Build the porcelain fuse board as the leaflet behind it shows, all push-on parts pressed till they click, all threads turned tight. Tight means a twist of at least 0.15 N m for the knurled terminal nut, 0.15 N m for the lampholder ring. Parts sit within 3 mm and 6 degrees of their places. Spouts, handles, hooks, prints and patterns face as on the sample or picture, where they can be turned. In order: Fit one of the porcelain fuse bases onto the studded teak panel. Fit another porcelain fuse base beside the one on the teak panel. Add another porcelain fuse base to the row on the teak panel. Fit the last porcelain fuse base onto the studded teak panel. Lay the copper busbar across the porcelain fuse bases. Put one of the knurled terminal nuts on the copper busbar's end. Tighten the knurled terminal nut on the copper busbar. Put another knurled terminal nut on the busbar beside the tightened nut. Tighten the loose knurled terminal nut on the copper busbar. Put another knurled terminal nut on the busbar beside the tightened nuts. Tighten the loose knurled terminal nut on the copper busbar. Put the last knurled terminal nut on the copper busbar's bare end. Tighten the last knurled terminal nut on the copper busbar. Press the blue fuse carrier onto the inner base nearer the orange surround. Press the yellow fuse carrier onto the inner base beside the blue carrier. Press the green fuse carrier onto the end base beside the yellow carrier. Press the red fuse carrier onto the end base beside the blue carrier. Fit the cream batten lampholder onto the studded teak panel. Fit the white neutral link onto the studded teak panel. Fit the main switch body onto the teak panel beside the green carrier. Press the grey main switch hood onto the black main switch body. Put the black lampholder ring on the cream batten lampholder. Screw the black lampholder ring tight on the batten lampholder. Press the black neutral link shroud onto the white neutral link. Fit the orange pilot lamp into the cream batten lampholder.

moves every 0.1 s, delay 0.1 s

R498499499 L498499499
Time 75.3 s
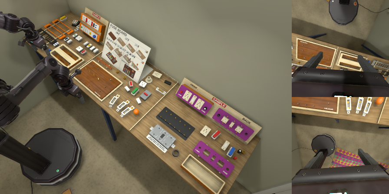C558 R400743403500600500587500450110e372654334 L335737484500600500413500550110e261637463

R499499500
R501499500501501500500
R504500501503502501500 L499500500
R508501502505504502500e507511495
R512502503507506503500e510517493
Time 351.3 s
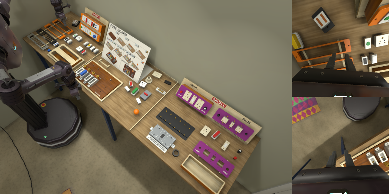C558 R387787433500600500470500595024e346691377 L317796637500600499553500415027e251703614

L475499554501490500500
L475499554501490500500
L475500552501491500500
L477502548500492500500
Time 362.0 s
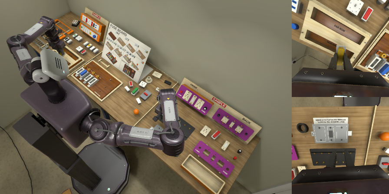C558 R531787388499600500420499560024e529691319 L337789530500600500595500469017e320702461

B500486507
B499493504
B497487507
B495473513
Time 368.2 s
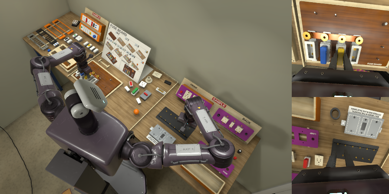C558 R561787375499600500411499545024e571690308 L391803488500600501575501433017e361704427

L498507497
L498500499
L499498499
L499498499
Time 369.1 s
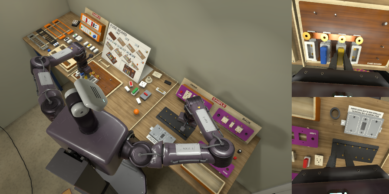C558 R561787376500600500411500545024e571691308 L391803488500600500574500433017e360704427

hold
L499498499500500500510
L499498499500500500507
L499499499
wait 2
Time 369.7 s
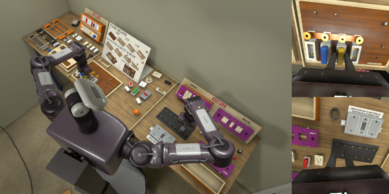C558 R561787376500600500411500545024e571691308 L390803488500600500574500433024e360704427

hold
hold
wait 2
L501499498
hold
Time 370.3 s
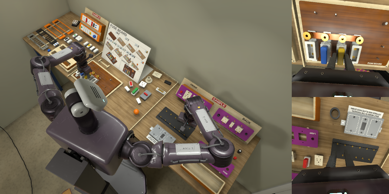C558 R561787376500600500411500545024e571691308 L390803488500600500574500433024e360704427

L500499498
hold
hold
L500488499
L503478498
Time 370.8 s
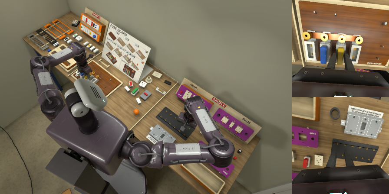C558 R561787376500600500411500545024e571691308 L391801488500600500574500433024e360703426

L519476493
L537481486500499501500
L552489482
L559496481500499500503e526496512
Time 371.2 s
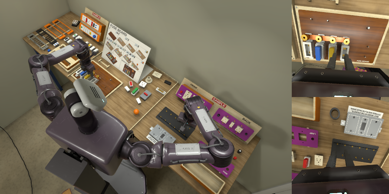C558 R561787376500600500411500545024e571691308 L405793484499600500575501434024e362701428

L561500480e532491514
L561499480
L560499480500499500500
L560500479e542498511
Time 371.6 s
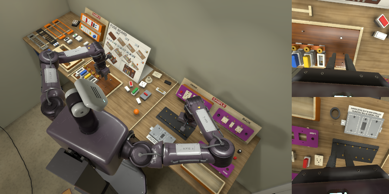C558 R561787376500600500411500545024e571691308 L432793475499600500576501435027e376699433

L560500479e547494509
L560498480500499500500
L560498481
L559501480e552501500
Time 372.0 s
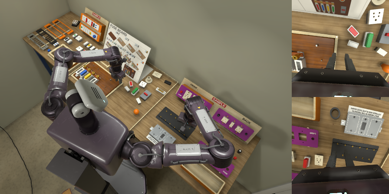C558 R561787376500600500411500545024e571691307 L459793467499600500577501436027e397698436

L556502481e553499496
L550505483500499499500e550504492
L532512488
L515517494
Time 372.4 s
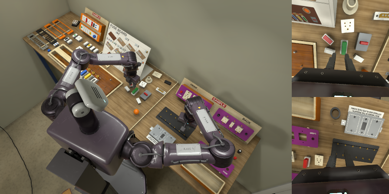C558 R561787376499600500411500545024e571691308 L480796460499600500577500436027e416699434

L504512498
L499503500501500500500
hold
hold
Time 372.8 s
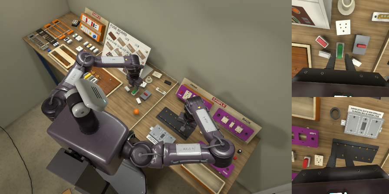C558 R561787376500600500411500545024e571691308 L481799460499600500577501436027e418701433

hold
hold
L497500500
L496500500
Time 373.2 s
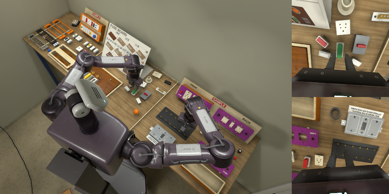C558 R561787376499600500411500545024e571691308 L481799460499600501577501436027e418701433

hold
hold
hold
L499510500
L498521500
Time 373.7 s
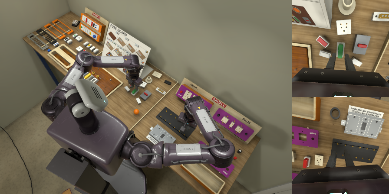C558 R561787376499600500411500545024e571691308 L481800460499600501577501436027e418702433

L498524500499500499500
L499520500
L499512499
hold
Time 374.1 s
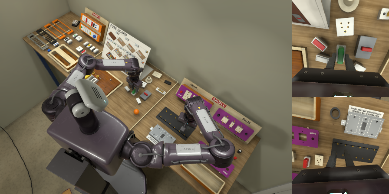C558 R561787376499600500411500545024e571691308 L481810460500600499577500436027e420707432

hold
L498499500501500500473
L498499500
hold
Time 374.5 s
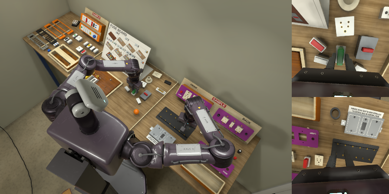C558 R561787376499600500411500545024e571691308 L481810460500600500577500436027e420707432

hold
hold
hold
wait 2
L499488499
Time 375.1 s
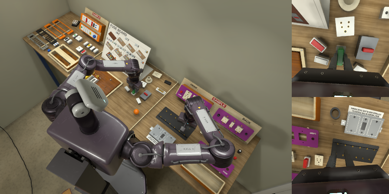C558 R561787376499600500411500545024e571691308 L481810460500600500577500436017e420707432

L499477499
L498470499
L496468500
L486465503
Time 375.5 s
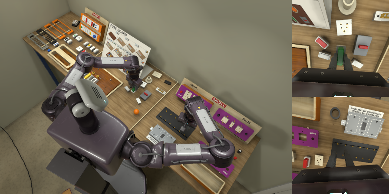C558 R561787376499600500411500545024e571691308 L481798460500600501577500436017e416701433

L473467505
L456479509499501500500
L444492512
L439499514e455494501
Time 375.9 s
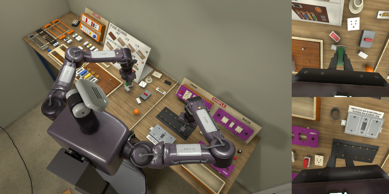C558 R561787376499600500411500545024e571691308 L464789464500600500577500436017e399695436

L440500514500501500500e458495498
L441499513e458496495
L440499513500501500500
L441499514500501500500
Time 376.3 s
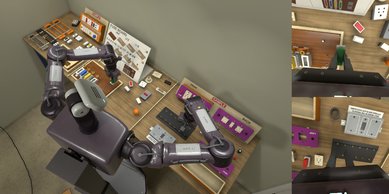C558 R561787376499600500411500545024e571691308 L438789471500600500576500435017e379693433

L441500513
L440499514500501500500
L441500513
L448505511500501501500
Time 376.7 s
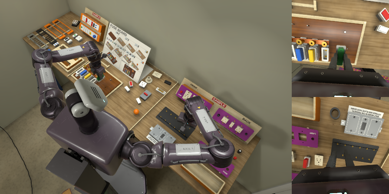C558 R561787376499600500411500545024e571691308 L412789477501600500575499434017e363694428

L458511509
L475517506
L489519502e502505502
L498512499e505501503
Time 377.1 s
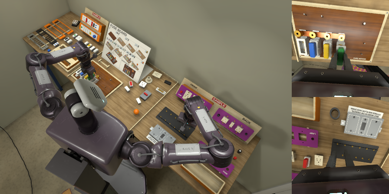C558 R561787376500600500411500545024e571691308 L399797480500600499574500433017e359696426

hold
hold
hold
L499499499
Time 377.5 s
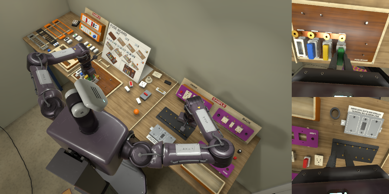C558 R561787376500600500411500545024e571691308 L400797480500600500574500433017e359696426

hold
L500500499
hold
L500502499
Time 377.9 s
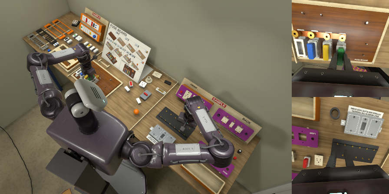C558 R561787376500600500411500545024e571691308 L400798480500600499574500433017e360696426

L500505499
L500506499
hold
hold
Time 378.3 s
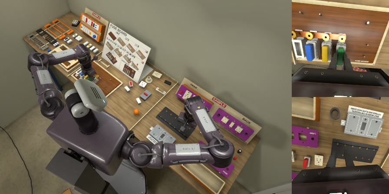C558 R561787376500600500411500545024e571691308 L400800480500600499574500433017e360697427

L499499499501500500500
hold
hold
L499504499
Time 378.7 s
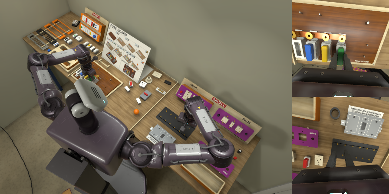C558 R561787376500600500411500545024e571691308 L400800480500600500574500433017e360697426

L499509499
L499511498
L499512497
L499515496
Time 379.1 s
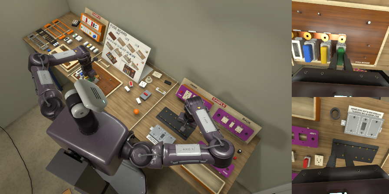C558 R561787376499600500411500545024e571691308 L400802480500600501574501433017e360698427

L498517495
L498516495
L498515495
L498508497
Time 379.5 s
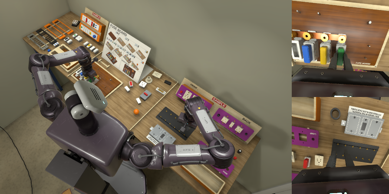C558 R561787375499600500411499545024e571691308 L400803480500600501574501433017e361698427

L498501499
L499499499
L499499499
hold
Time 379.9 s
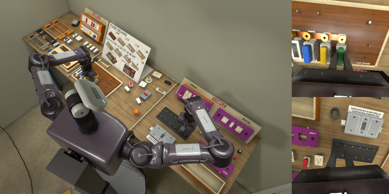C558 R561787376500600500411500545024e571691308 L400803480500600501574500433017e360698427

hold
L499498499
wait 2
L499498499499500500510
L499499499499500500507
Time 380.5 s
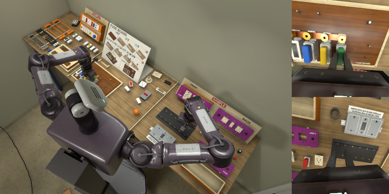C558 R561787376500600500411500545024e571691308 L400803480500600501574500433017e360698427

hold
hold
hold
hold
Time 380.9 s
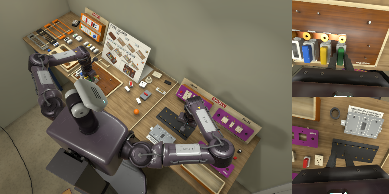C558 R561787376500600500411500545024e571691308 L400803480500600500574500433024e360698427

hold
hold
hold
hold
L501499498
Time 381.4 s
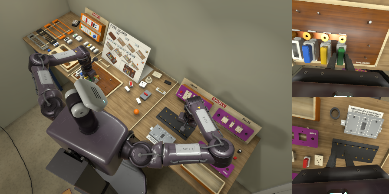C558 R561787376500600500411500545024e571691308 L400803480500600500574500433024e360698427

hold
hold
hold
R517502498500504500503 L500489499501500500500
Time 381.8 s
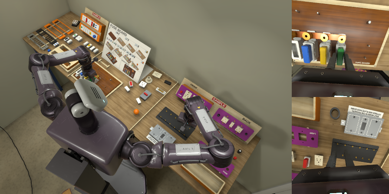C558 R561787376500600500411500545024e571691308 L400803480500600500574500433024e360698427

R536505496500508499500 L500478496
R552508495500511499500 L506472481500495500500
R562510494501513500500 L513472462500490500500
R566510494501514500500 L516477450500487501500
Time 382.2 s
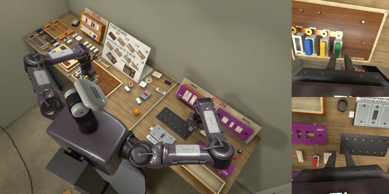C558 R582790375500600500419500558027e572693306 L403792472500600501579500439024e354695423

R566510494500514500500 L517483446500486500500e486498489
R564509496500513499500e501511524 L514489456500488500500e491498493
R559511496500512499500 L509494470499491500500e496499497
R542515496500509499500 L504497484e500499500
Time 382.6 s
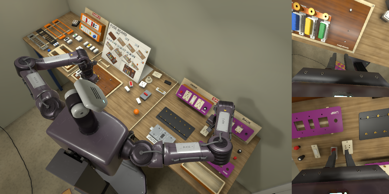C558 R610795372499600500432500573027e572697315 L409787453500600501589501454024e348695418

R525515499500505499500
R509509499500503499500
R501502500
hold
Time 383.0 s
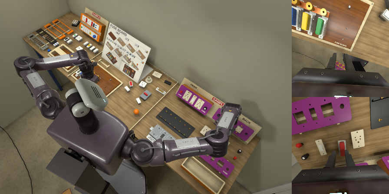C558 R617800372500600500436500577027e572700320 L409787452500600500589500454024e348695418

hold
R499499499
hold
hold
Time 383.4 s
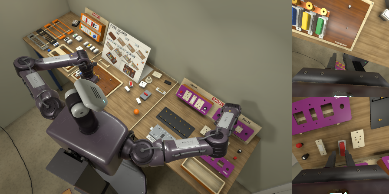C558 R617800372500600500436500577027e572700320 L409786452500600500589500454024e348695418

L499500500
hold
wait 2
R497503503500499500500
R496507506
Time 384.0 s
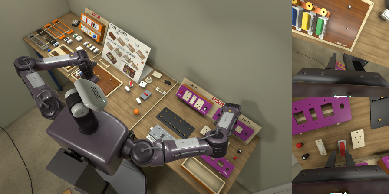C558 R616800372500600500436500577027e572700320 L409787452500600500589500454024e348695418

R497513504
R499518501e499515510
R499519499e498516508
R499516498
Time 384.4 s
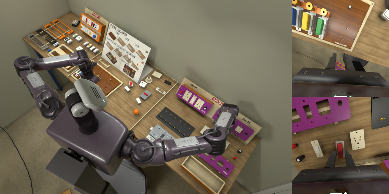C558 R616805374500600500435500576027e571703323 L409787453500600500589500454024e348695418

R499508499
L499500499
hold
R499499499500500500473
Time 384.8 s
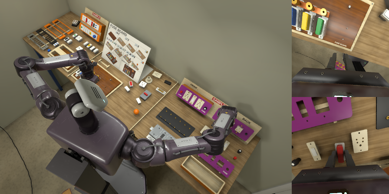C558 R616810374500600500435500576027e571706324 L409787452500600500589500454024e348695418

hold
hold
hold
hold
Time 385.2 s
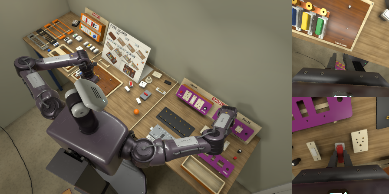C558 R616810374500600500435500576017e571706324 L409787452500600500589500454024e348695418

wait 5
R498498498
hold
hold
hold
